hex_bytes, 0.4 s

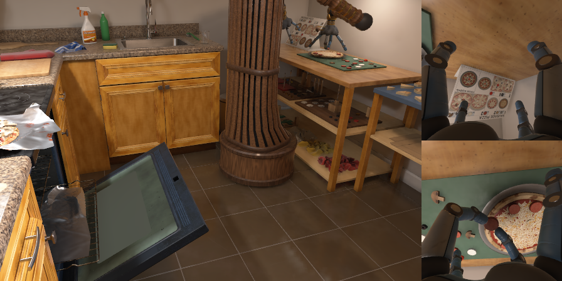R 914 465 2661, -1 100 -1, 53 1 85, 28, tips 0 -25 162, 137 0 165, 0 23 163, -137 0 165. L 667 407 3018, 36 81 47, -91 41 -2, 195, tips 0 110 179, 110 0 179, 0 -110 179, -110 0 179. Base. Camera 1353, 0 43 90, 100 0 0

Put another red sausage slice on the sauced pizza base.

B01BAF86880480593ADE38008008008008008008008008008008008007FD803803800800800000800800800800800800800800800800800800800800800
